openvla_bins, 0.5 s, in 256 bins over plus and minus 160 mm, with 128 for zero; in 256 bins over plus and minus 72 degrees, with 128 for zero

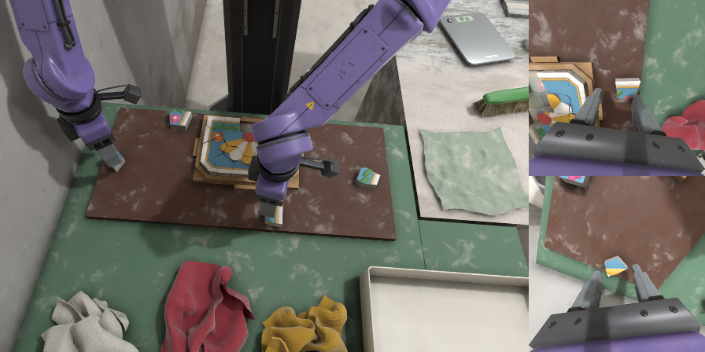R -318 -56 730, -4 47 88, 54 76 -38, 54. L 15 41 706, -5 47 88, -25 85 -46, 54. Camera 704, 5 -47 -88

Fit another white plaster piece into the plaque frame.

128 128 128 128 128 128 146 132 133 126 128 128 127 146
